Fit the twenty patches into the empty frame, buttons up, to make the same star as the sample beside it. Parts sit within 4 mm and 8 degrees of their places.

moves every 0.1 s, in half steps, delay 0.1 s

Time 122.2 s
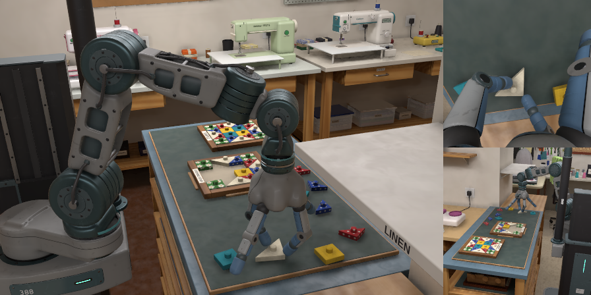C523 R522629432500600500576500435030t500476658i624500638m500525657r376500638e454542442

Rt500505500m500496500
R498502499t500505500m500496500
R498504499t500503500m500500499
Rt500503498i499500501m500494497r501500501
Ri496500504m500492496r504500504
Rt500503498i494500505m500491496r506500505
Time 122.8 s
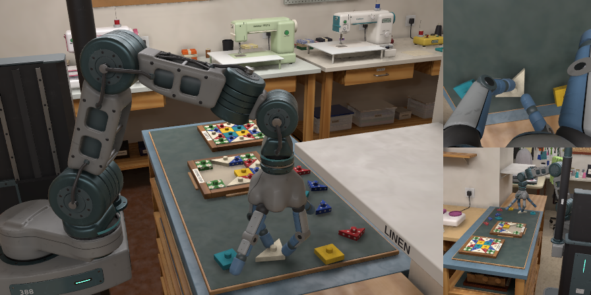C523 R522629432500600500576500435021t500482658i624500638m500523658r376500638e454542442

Rt500504498i494500505m500492497r506500505
R500498500i495500504r505500504
R500490500i493500505r507500505
R497478508500496500500
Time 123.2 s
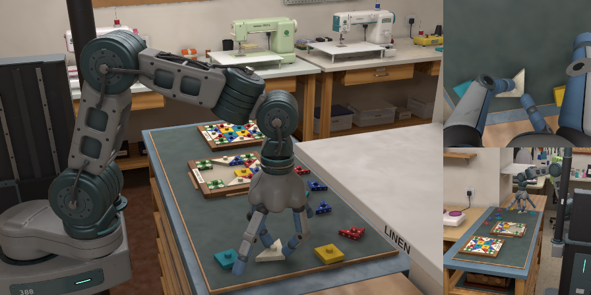C523 R522629432500600500576500435021t500482657i617500644m500522658r383500644e454542442

R491466523500492500500i494500504r506500504
R482460544500486500500i494500504r506500504
R472458569499478502500
R464466585499470502500e460488537
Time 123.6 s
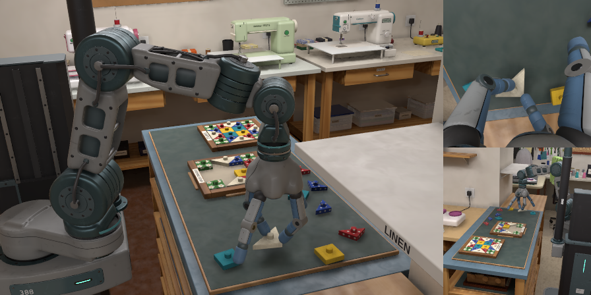C523 R520623437501600500579500439021t500482657i610500649m500522658r390500649e450540444

R463476594500468500500
R461488596502468501500
R463494594502468501500
R463498594502468501500
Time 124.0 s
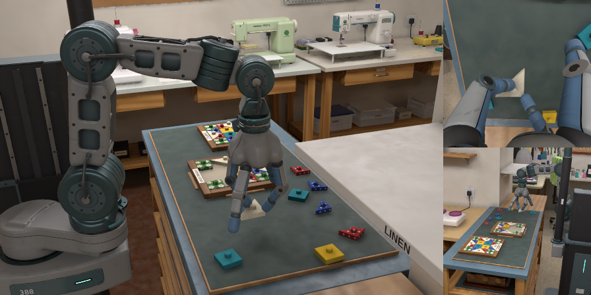C523 R513618456501600500591499458021t500482657i608500650m500522658r392500650e442538451

R461500596500468500500
R461500596500468500500
R461500596502468501500
R463500594500468503500
